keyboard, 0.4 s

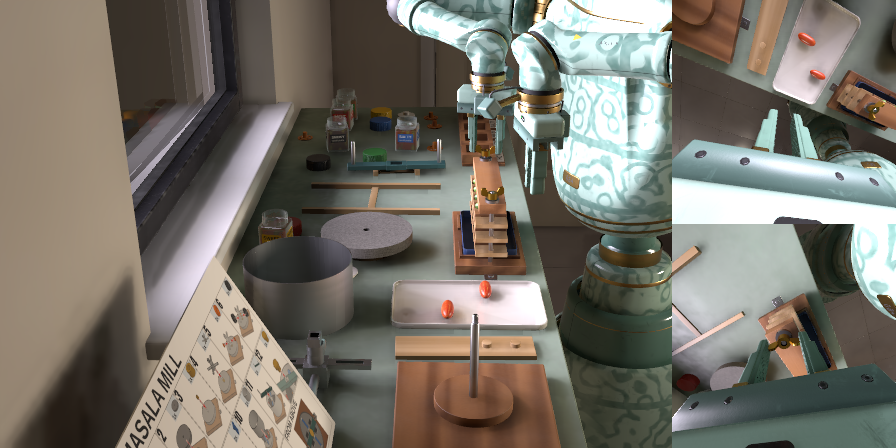R 280 605 1757, 0 100 -2, 93 -1 -36, 41. L 292 524 1339, 0 100 1, -8 -1 100, 20. Base. Camera 774, -2 40 92, 100 4 0

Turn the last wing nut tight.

R> e18 z15
